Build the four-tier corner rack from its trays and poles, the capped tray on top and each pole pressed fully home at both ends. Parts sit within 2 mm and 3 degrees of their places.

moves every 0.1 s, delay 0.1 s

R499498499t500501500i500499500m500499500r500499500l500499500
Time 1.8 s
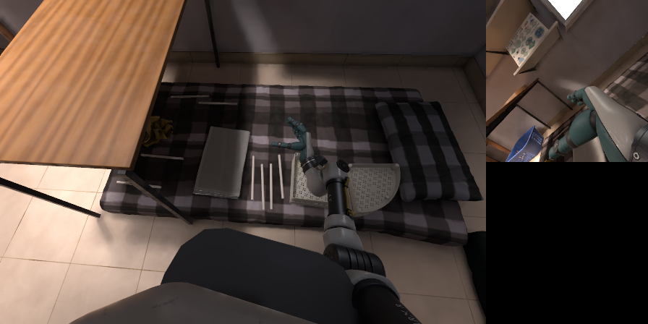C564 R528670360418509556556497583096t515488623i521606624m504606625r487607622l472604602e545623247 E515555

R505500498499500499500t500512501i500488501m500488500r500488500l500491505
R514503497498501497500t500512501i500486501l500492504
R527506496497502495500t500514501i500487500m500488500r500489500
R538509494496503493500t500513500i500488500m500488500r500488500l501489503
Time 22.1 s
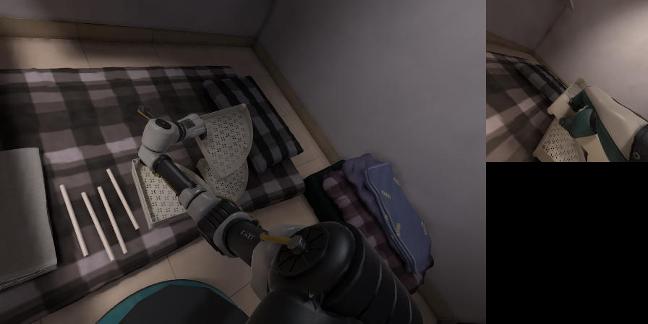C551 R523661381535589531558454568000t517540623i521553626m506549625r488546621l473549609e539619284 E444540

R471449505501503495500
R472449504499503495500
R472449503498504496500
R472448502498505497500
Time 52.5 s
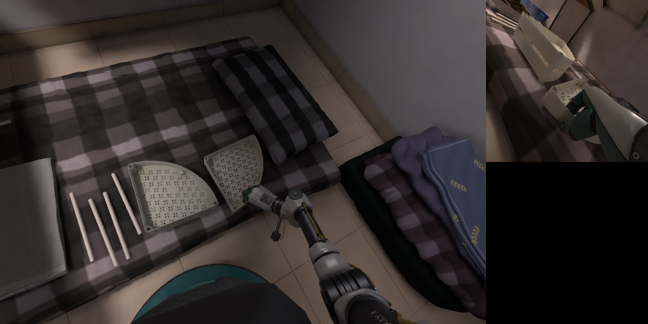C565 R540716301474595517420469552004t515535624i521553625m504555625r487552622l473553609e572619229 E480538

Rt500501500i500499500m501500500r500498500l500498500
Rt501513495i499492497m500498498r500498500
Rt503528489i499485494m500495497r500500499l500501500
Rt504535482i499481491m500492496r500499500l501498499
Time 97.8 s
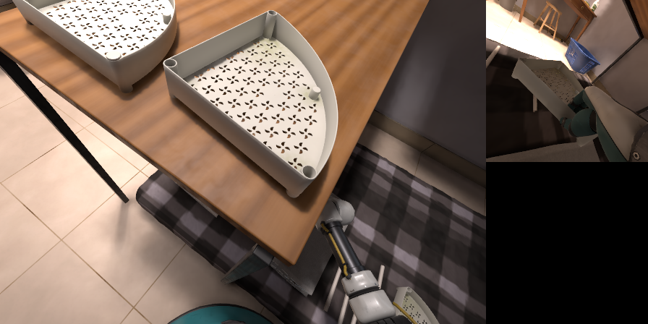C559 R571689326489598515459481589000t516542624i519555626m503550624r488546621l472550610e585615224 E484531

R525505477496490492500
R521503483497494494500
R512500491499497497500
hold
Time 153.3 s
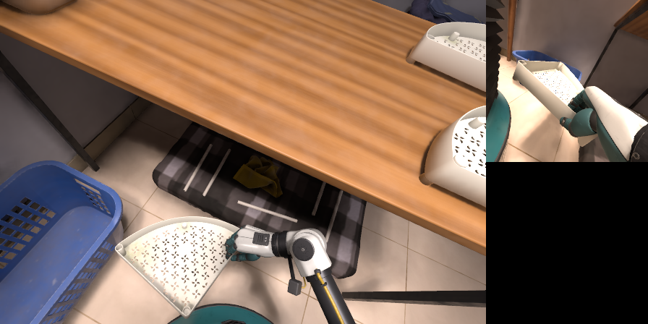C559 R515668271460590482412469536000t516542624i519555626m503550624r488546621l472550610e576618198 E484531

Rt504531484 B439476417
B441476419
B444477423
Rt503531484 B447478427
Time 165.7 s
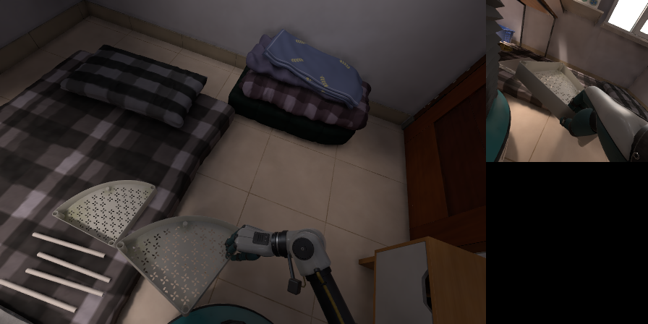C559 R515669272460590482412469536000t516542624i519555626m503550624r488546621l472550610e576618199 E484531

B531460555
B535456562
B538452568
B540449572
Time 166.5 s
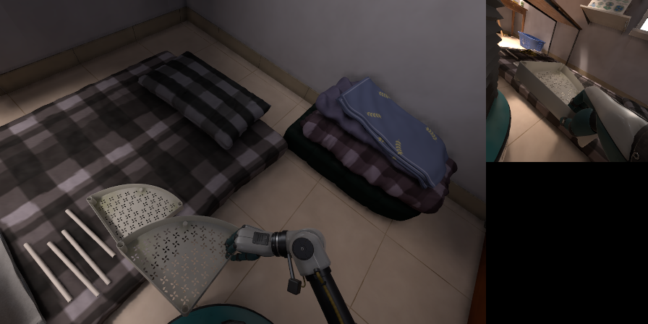C559 R515669272460590482412469536000t516542624i519555626m503550624r488546621l472550610e575618199 E484531

B547443581
B545445579
B544446578
B541448574
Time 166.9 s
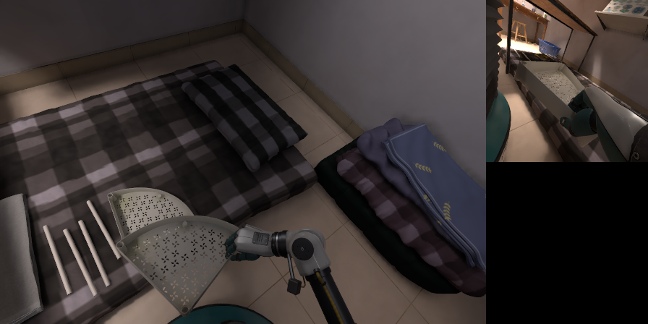C559 R515669271460590482412469536000t516542624i519555626m503550624r488546621l472550610e575618198 E484531

B539450569
B536454563
B532459557
B527464551
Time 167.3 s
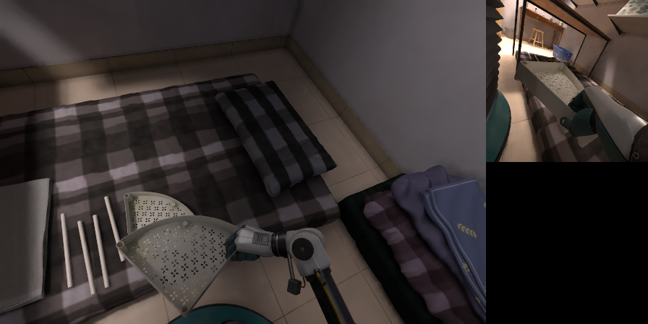C559 R515669271460590482412469536000t516542624i519555626m503550624r488546621l472550610e575618198 E484531

B522470542
B518475534
B514482525
B509488516
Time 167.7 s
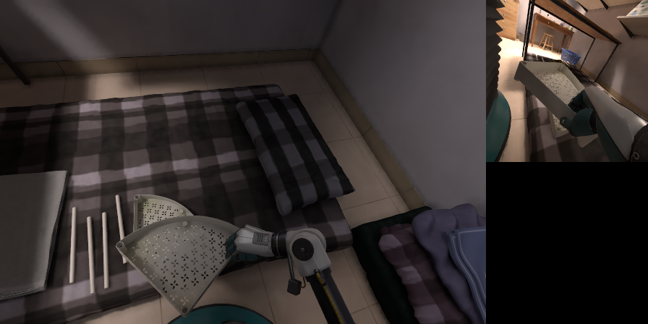C559 R515668271460590482412469536000t516542624i519555626m503550624r488546621l472550610e575618198 E484531

B504495507
hold
hold
R506505506502503501500
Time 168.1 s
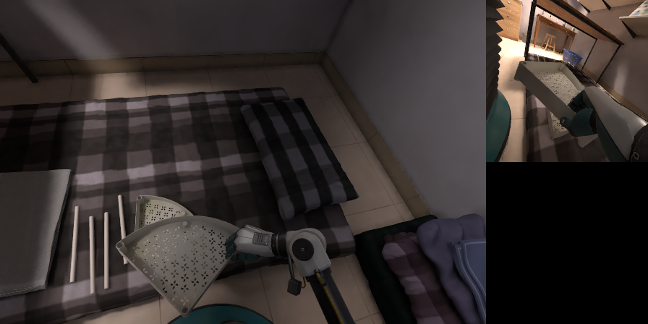C559 R515668271460590482412469536000t516542624i519555626m503550624r488546621l472550610e576618198 E484531

R513512512504506501500
R521520518505509502500
R527526520506512502500
R534531522506516501500
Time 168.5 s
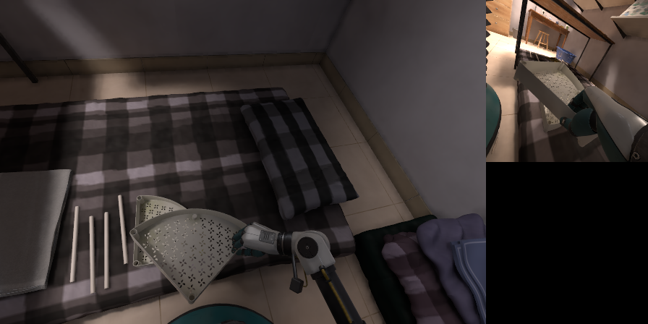C559 R523677278457590493418465544000t516542624i519555626m503550624r488546621l472550610e582616200 E484531

R537532521506518500500
R539532519505519499500
R542531517504519497500
R543529514503518496500
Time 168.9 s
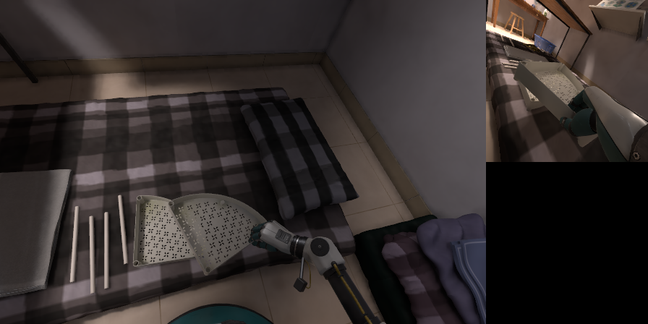C559 R539691287460591509431463562000t516542624i519555626m503550624r488546621l472550610e588613203 E484531

R542528511503516495500
R533529507503513495500
R522530504502508496500
R510532502501504498500
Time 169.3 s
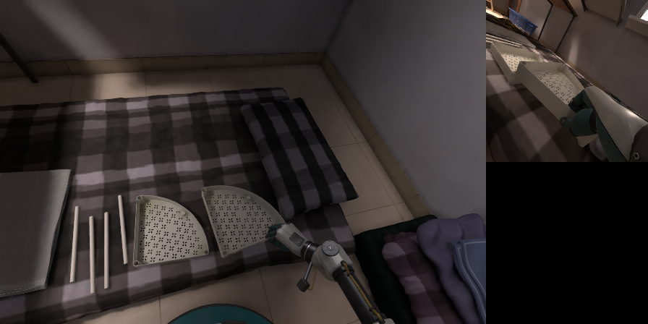C559 R553704291468593519441465573000t516542624i519555626m503550624r488546621l472550610e588614207 E484531

R504531501
R500525500
R499517500
R499511500
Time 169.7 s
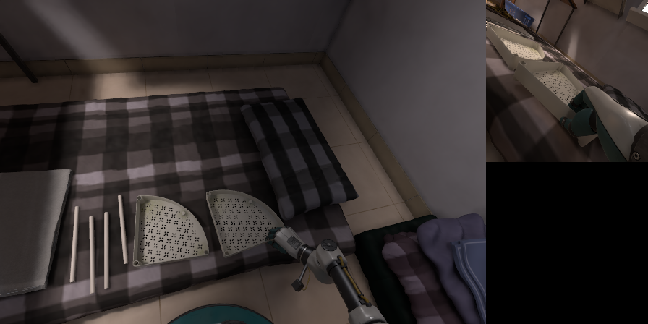C559 R555716291469593519441465573000t516542624i519555626m503550624r488546621l472550610e582617215 E484531

R499507500
R500502499
R500499499
hold
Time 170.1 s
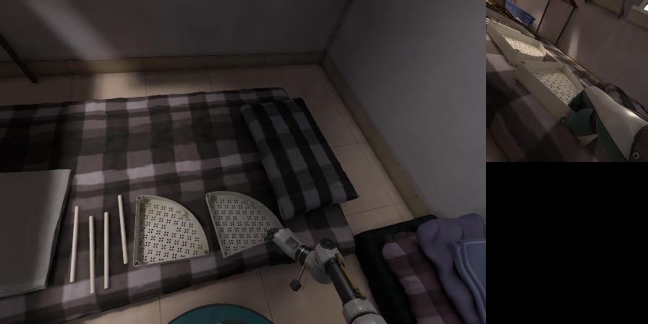C559 R554718291469593519441465573000t516542624i519555626m503550624r488546621l472550610e580618218 E484531

hold
R500499500
R500500500
hold
hold
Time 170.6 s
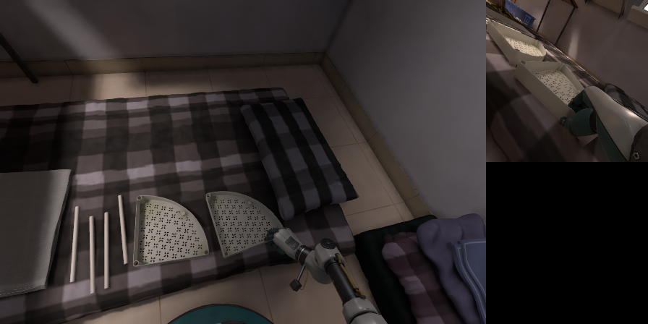C559 R555718291469593519441465573000t516542624i519555626m503550624r488546621l472550610e580618219 E484531

R499500499500500499500t503523489i500483493m501494497
Rt501508497i500494498m500498499r500499500
Rt500499500i501501500m500501500r500501500l500501500
R500500499t500497500i501503500m500503500r500504500l500504500
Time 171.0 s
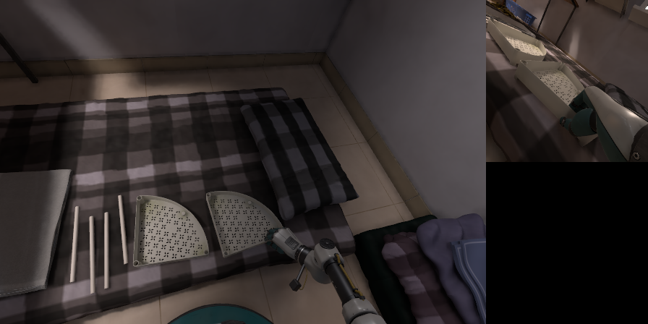C559 R555718291470593519441466573000t517542624i518557626m502551625r488546621l473550610e580618218 E484531

Rt499495500i500504499m500505499r500503499l500505500
Rt499481500i501514499m499520501r499525502l500523500
Rt499479501i502518500m501520501r500522501
Rt499485501i502512500r501514500
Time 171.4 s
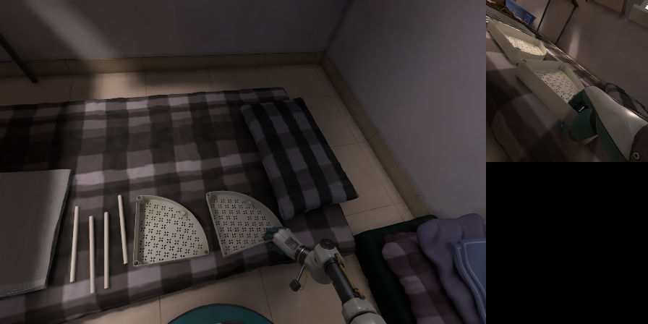C559 R555719291470593519441466573029t516525624i519570625m502569625r487567622l472570610e580618218 E484531

Rt499494500m502506500r500508499l500507499
Ri501500500m501502500
Rr500504500
Rl500501500
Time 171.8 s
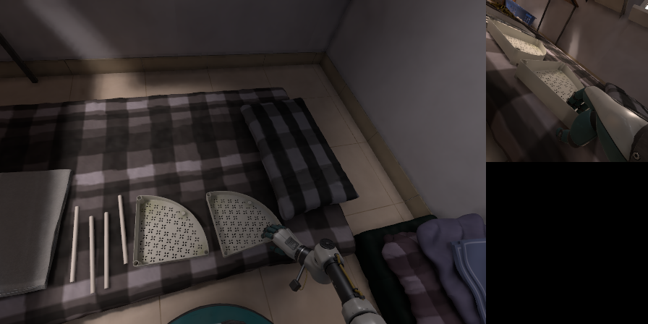C559 R555719291470593519441466573040t515520624i521575625m504574625r488574621l472577609e580618218 E484531

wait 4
R500497499
R500488499
R501477499
R502465499
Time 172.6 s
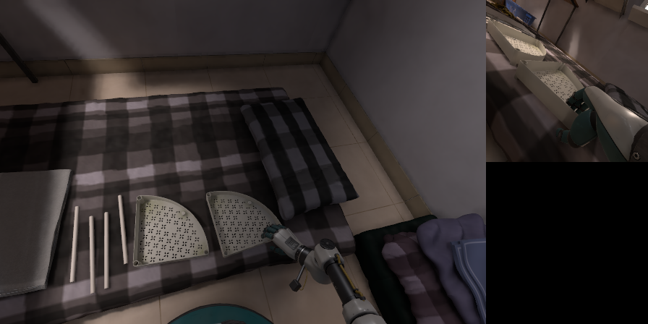C559 R555716291470593519441466573040t515519624i521575625m504574625r488575621l472577609e582617214 E484531

R502460498
R501463498
R500471499
R499483500
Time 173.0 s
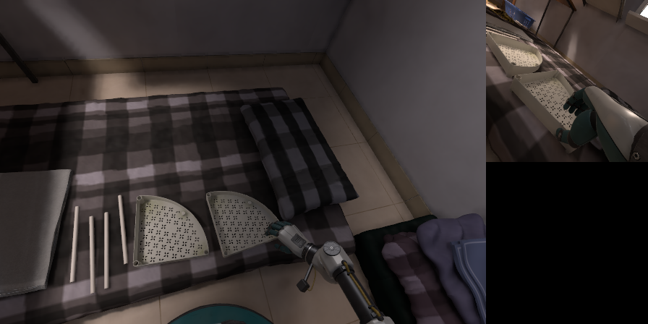C559 R555702291470593519441466573040t515519624i521575625m504574625r488575621l472577609e591612205 E484531

hold
hold
R500498500
hold
Rt500496501i500504501m500496498r500499500
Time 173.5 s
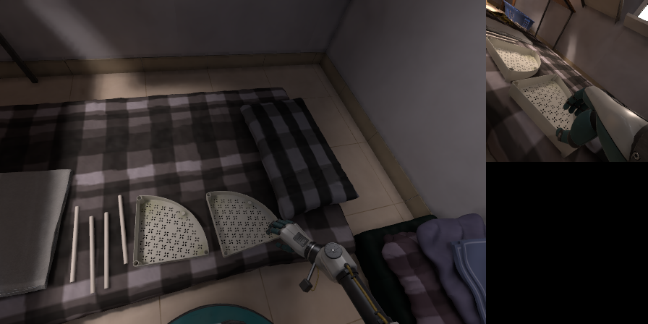C559 R555699291470593519441466573040t515519624i521575625m504574625r488575621l472577609e591611204 E484531

Rt500487502i498515502m500483488r500488495l501494499
Rt500477500i496521500m501471468r501470477l504476491
Rt500475498i495522497m502477459r502469457l507463470
Rt500482497i496516496m502489466r499483456l505472456
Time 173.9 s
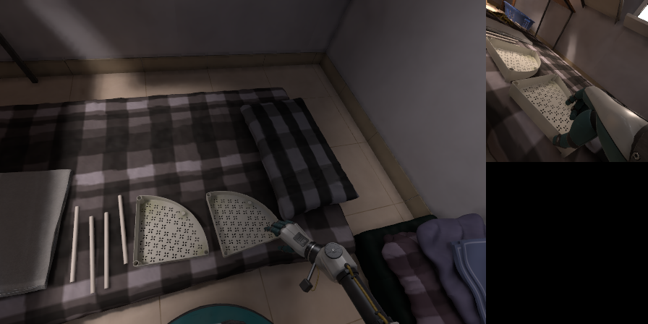C559 R555699291470593519441466573059t515497625i517597626m505545592r489544596l477549597e591611204 E484531

Ri498509498m501498483r501496472l501489464
Rm500500493r501500489l500499485
Rr501500496l501500497
Rm500500499l501500498
